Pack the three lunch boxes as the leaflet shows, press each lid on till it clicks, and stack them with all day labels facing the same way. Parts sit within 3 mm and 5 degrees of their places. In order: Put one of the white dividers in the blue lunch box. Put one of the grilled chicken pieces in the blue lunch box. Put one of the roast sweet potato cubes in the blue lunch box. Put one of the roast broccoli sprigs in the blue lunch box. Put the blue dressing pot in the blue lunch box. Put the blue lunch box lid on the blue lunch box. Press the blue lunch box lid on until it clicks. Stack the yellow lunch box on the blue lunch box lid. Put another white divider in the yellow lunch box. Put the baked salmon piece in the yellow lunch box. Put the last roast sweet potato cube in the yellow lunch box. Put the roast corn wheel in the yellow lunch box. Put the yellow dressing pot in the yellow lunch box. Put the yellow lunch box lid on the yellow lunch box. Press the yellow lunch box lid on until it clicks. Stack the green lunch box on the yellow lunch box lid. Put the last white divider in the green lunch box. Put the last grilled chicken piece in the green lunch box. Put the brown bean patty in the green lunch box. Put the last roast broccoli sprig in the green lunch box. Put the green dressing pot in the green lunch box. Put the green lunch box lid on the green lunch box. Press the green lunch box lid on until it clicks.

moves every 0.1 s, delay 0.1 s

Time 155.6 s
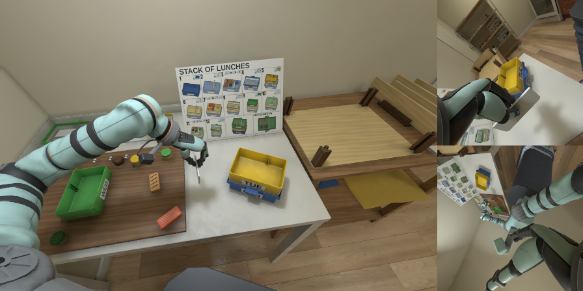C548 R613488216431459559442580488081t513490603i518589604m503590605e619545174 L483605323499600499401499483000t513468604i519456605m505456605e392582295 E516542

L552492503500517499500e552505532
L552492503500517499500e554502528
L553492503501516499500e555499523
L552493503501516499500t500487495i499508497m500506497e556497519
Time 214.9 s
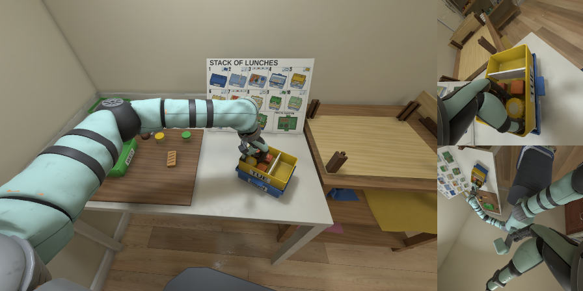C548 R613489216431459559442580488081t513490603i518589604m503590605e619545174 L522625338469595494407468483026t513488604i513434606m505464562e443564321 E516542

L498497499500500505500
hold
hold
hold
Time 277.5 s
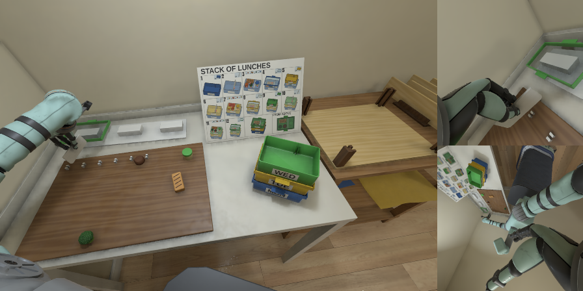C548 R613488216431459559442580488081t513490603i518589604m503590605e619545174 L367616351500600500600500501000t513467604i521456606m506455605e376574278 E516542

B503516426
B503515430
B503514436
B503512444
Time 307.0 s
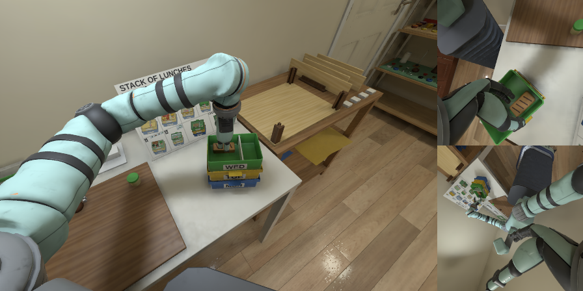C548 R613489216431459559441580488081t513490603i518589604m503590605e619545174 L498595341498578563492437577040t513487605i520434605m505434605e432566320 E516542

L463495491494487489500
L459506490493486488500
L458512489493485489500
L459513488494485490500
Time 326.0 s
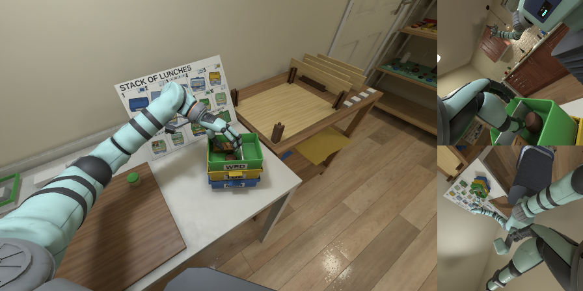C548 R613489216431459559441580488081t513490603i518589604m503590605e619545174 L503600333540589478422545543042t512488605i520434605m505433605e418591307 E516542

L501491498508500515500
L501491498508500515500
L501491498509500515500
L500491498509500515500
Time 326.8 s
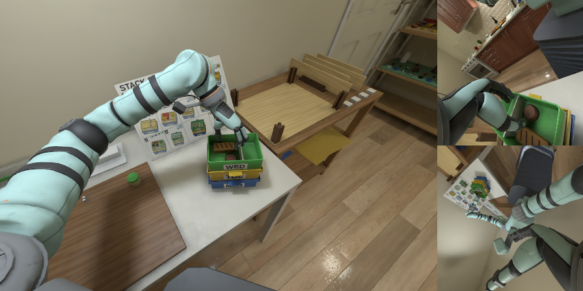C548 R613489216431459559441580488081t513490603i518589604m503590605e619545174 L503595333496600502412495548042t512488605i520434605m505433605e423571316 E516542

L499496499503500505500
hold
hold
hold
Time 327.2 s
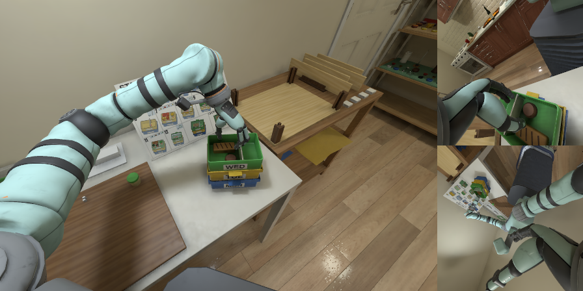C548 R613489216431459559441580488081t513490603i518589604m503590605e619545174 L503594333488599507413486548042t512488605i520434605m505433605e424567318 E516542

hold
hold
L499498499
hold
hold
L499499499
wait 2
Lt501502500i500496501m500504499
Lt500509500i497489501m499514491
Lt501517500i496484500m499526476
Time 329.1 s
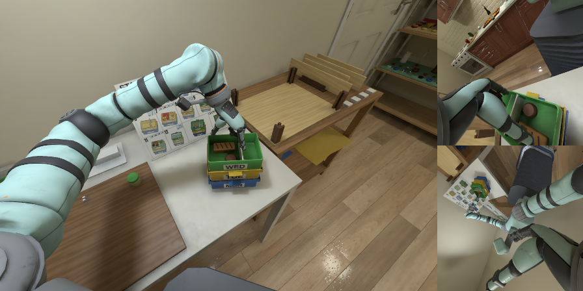C548 R613489216431459559442580488081t513490603i518589604m503590605e619545174 L503593333488599506413486548059t513510603i513414605m505464563e424568318 E516542

L498495500502506502500
L497494502502509504500e509495503
L495495503503512505500t500499500
L493497505504514505500
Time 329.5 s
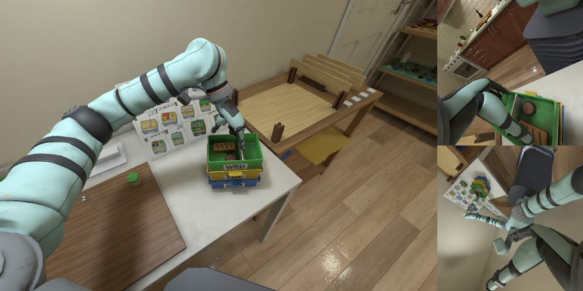C548 R613489216431459559442580488081t513490603i518589604m503590605e619545174 L502592333485598510419482556058t513509604i513413604m505464563e427566319 E516542

L491499507505515505500
L490501507505515505500
L491502506506515505500
L491503506506515505500
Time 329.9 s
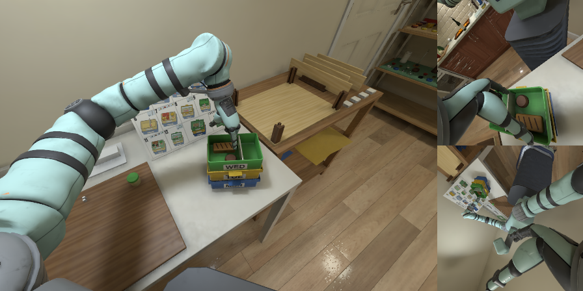C548 R613489216431459559442580488081t513490603i518589604m503590605e619545174 L499592337481596521436471571058t513509604i513413604m505464563e429563320 E516542

L491503506506515505500
L492502506506515504500
L493502505505513503500
L493501503504510502500
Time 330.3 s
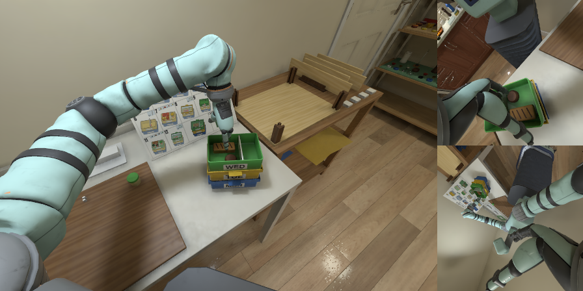C548 R613489216431459559441580488081t513490603i518589604m503590605e619545174 L495594340481592534455461580058t513508604i513413604m505464563e430562320 E516542

L494501502504508502500
L496500502503505501500
L497499501502503500500t501501500
L498499500t500501500
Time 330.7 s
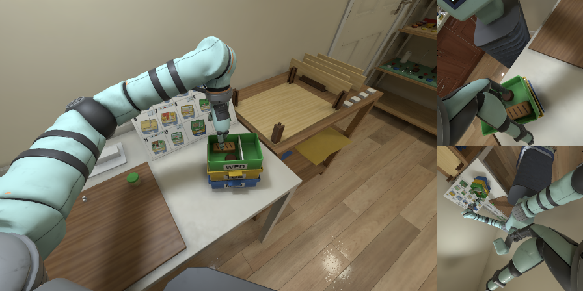C548 R613489216431459559442580488081t513490603i518589604m503590605e619545174 L494595342483590540465456583057t513508604i513413604m505464563e430562320 E516542

hold
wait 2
L499500499
L499505499
L499511499
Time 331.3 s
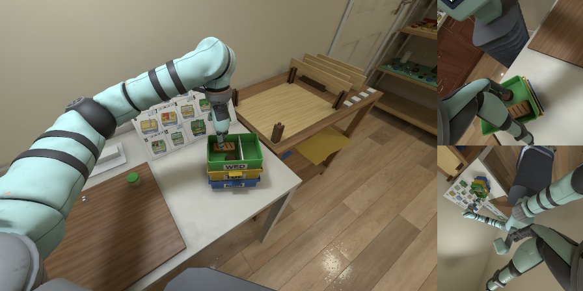C548 R613489216431459559442580488081t513490603i518589604m503590605e619545174 L494595342483590541465456583058t513509604i513413604m505464563e430562320 E516542

L499516499
L499518499e502518497
L498516499500500500500e502516497
L498512499e502512498
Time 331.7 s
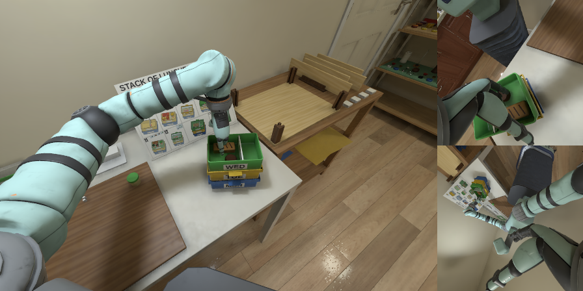C548 R613489216431459559442580488081t513490603i518589604m503590605e619545174 L494602342483590541465456583058t513509604i513413604m505464563e430568319 E516542

L499509499
L499507500
L501503500
L503500499
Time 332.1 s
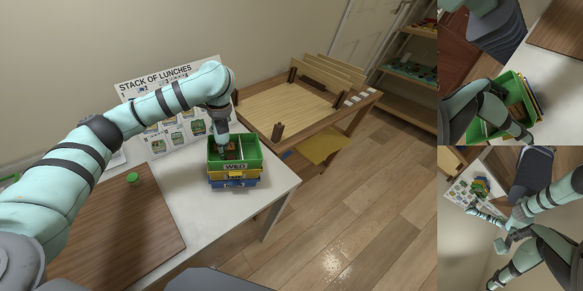C548 R613488216431459559442580488081t513490603i518589604m503590605e619545174 L494607342483590541465456583058t513509604i513413604m505464563e430572318 E516542

hold
hold
L498498499
L496498499
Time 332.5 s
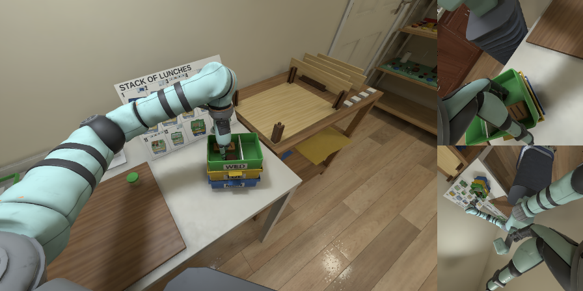C548 R613488216431459559441580488081t513490603i518589604m503590605e619545174 L495607342483590541465456583058t513509604i513413604m505464563e431572318 E516542

hold
hold
hold
L499489500
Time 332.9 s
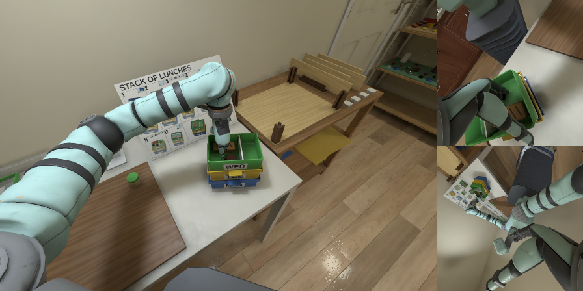C548 R613488216431459559442580488081t513490603i518589604m503590605e619545174 L494607342483590541465456583058t513509604i513413604m505464563e431572318 E516542

L499478499
L499472499
L502470498
L513476492498500500500
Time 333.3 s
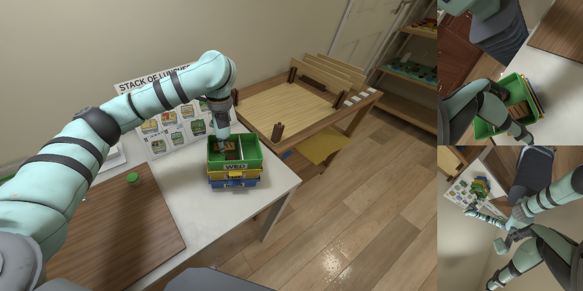C548 R613488216431459559441580488081t513490603i518589604m503590605e619545174 L494600342483590541465456583058t513509604i513413604m505464563e430566319 E516542

L525485485496500499500
L533495481496500498500
L535501479496500498500e530507501
L532503481496500498500
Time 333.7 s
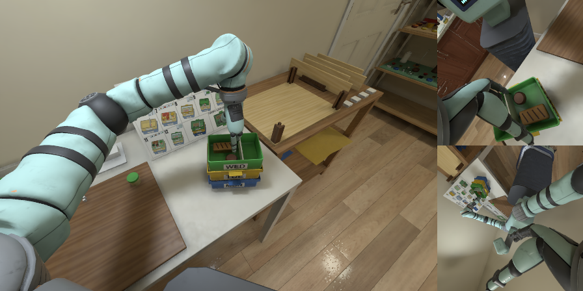C548 R613488216431459559441580488081t513490603i518589604m503590605e619545174 L504593336484592537465460585058t513509604i513413604m505464563e439561321 E516542

L526503484497500498500
L518502488498500498500
L511501492
L505499495499500499500
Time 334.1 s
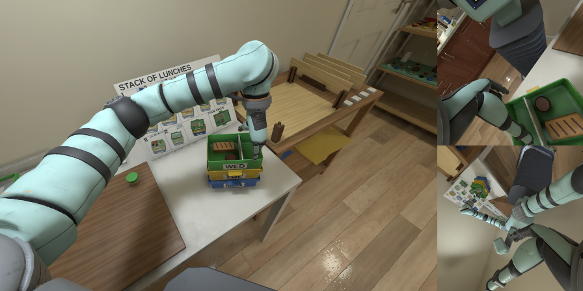C548 R613488215431459559442580488081t513490603i518589604m503590605e619545174 L516595329486594532464465586058t513509604i513413604m505464563e448563321 E516542

hold
hold
hold
L499493500
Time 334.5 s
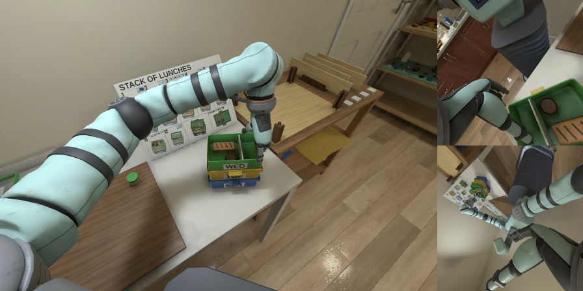C548 R613488216431459559442580488081t513490603i518589604m503590605e619545174 L518595328487594532464466587058t513509604i513413604m505464563e450563320 E516542

L499487500
L499484499
L498485499
L498490499
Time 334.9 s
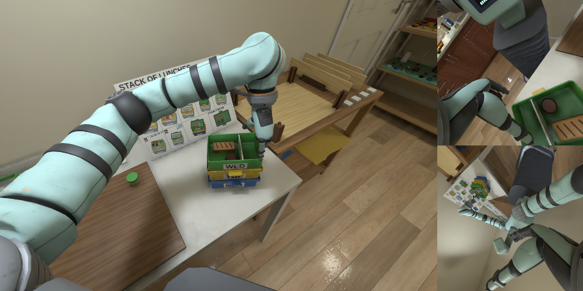C548 R613488215431459559441580488081t513490603i518589604m503590605e619545174 L518590328487594532464466587058t513509604i513413604m505464563e450560321 E516542

hold
hold
hold
B498498504
B493490515
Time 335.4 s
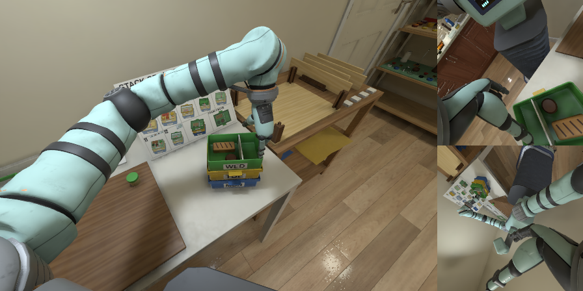C548 R613488215431459559442580488081t513490603i518589604m503590605e619545174 L518589328487594532464466587058t513509604i513413604m505464563e450558321 E516542

B487480531
B481470546
B476463557
B472457564
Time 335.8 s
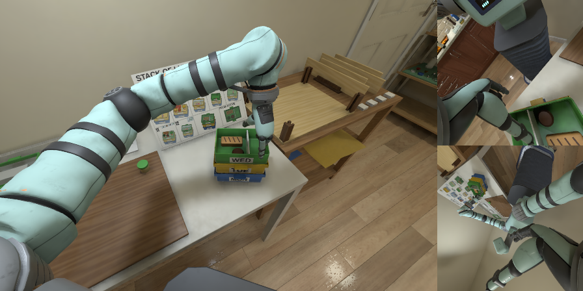C549 R613488215431459559442580487081t513490603i518589604m503590605e618545172 L519589327487594531464466587058t513509604i513413604m505464563e452558323 E516542

B471455568
B472455568
L499500502 B474459563
B477465554
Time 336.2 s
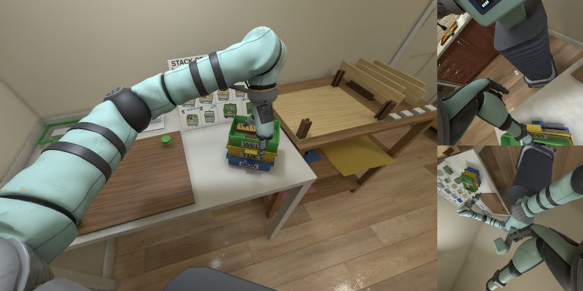C548 R613488216431458559441580488081t513490603i518589604m503590605e616545174 L518588329487594532464466587058t513509604i513413604m505464563e451558325 E516542

B482473541
B489484526
hold
hold
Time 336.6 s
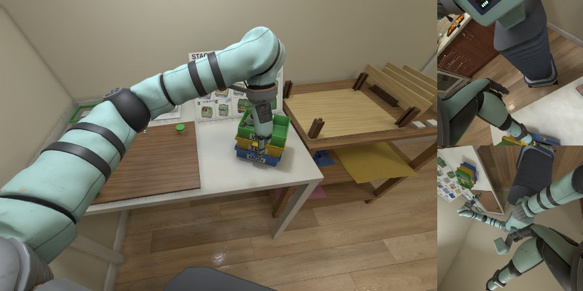C548 R613489216431458559441580488081t513490603i518589604m503590605e617545175 L517588329487594532464465587058t513509604i513413604m505464563e449559323 E516542

hold
hold
hold
hold
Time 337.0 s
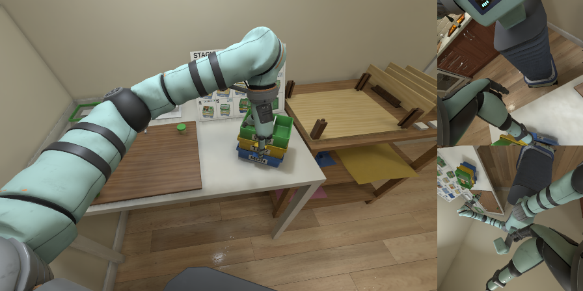C549 R613488216431459559442580487081t513490603i518589604m503590605e619545173 L518589328487594531464466587058t513509604i513413604m505464563e451558320 E516542

hold
hold
hold
hold
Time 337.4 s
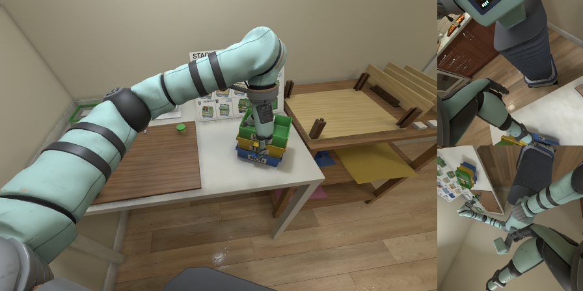C548 R613488216431459559442580488081t513490603i518589604m503590605e619545174 L518589328487594532464466587058t513509604i513413604m505464563e450558321 E516542

L490496498500497500500t500497501i500507501
L479494497499494500500t500491501i500512501
L466500497499491499500t500488501i500514501
L455509496498489499500t500489500i500512500
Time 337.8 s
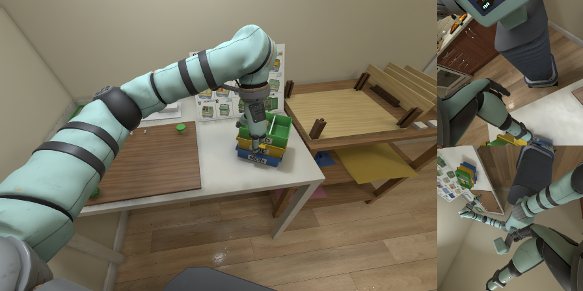C548 R613488215431459559441580488081t513490603i518589604m503590605e618545174 L512588328485594530458466584049t513504605i513422605m505464563e445558321 E516542

L449514496498488499500t500491499i500504500
L448515496498488499500t500493500i500504500
L448515496497487499500t500497500i500505500m500500499e448514483
L448514496497487499500i500502500m500499500e448513478
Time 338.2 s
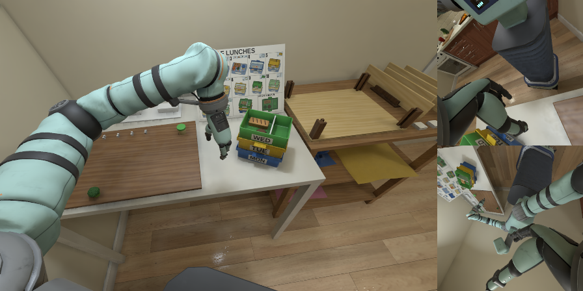C548 R613488215431459559442580487081t513490603i518589604m503590605e619545174 L491594326482595525443469576033t513493605i513430606m505464563e423562318 E516542

L448514495498487499500t500499500i500501500e449508474
L447515495498487500500t500493499i500506499m500500499e450505470
L447515496498487500500t500501500i500499500m501500500
L447515497498487499500t500499500
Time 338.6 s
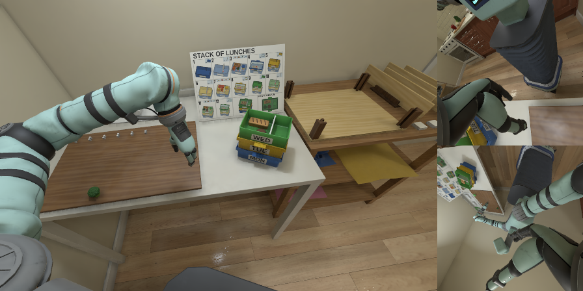C548 R613488215431459559441580488081t513490603i518589604m503590605e619545174 L468601324480596519428472564028t513489604i513435605m505463562e400567307 E516542

L447515496498487499500t500502500m500500501
L448515495499487499500
L448515496499487499500
L448515496499487499500e473484459
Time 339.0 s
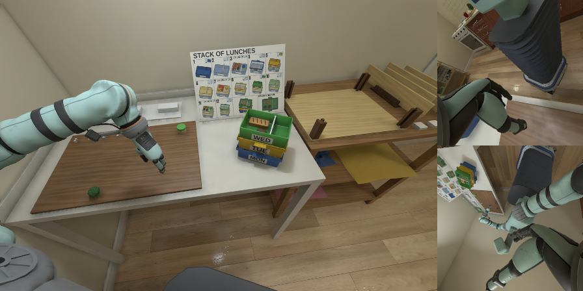C548 R613488216431459559442580488081t513490603i518589604m503590605e619545174 L446608322479597513416476549031t513490604i513431605m505463563e381564289 E516542

L448514496499488499500
L448514495499488499500
Re500500500 L448515495499487499500e487481467
Re500499500 L448515495499487499500e489492469
